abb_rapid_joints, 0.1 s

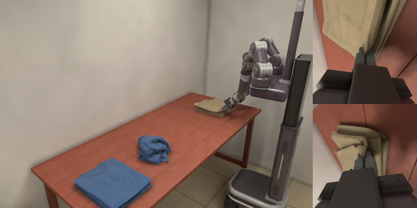R joints 3 39 85 73 -1 -58 90, 379 -203 860, 66 -2 -75, -75 4 -66, 9. L joints -48 37 93 44 -128 37 82, 385 -12 857, 66 -2 -75, -75 3 -66, 9. Torso joints 866. Base. Camera -334 1833 1690, 57 -73 -38, -79 -61 -2
T_ROB_R: MoveAbsJ [2.7,38.5,85.0,72.7,-0.6,-57.8,90.4], vmax, fine, tool0;
T_ROB_R: g_MoveTo 8.8;
T_ROB_L: MoveAbsJ [-47.8,36.6,92.8,43.8,-128.1,37.0,82.1], vmax, fine, tool0;
T_ROB_L: g_MoveTo 8.7;
Set_torso [866.3];
Set_base [0.0,0.0,0.0];

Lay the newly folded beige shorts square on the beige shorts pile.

T_ROB_R: MoveAbsJ [3.5,38.2,84.9,72.9,-1.6,-57.6,90.0], vmax, fine, tool0;
T_ROB_R: g_MoveTo 27.8;
T_ROB_L: MoveAbsJ [-47.7,35.9,92.8,44.3,-128.0,36.8,81.8], vmax, fine, tool0;
T_ROB_L: g_MoveTo 27.7;
Set_base [0.1,0.2,0.0];
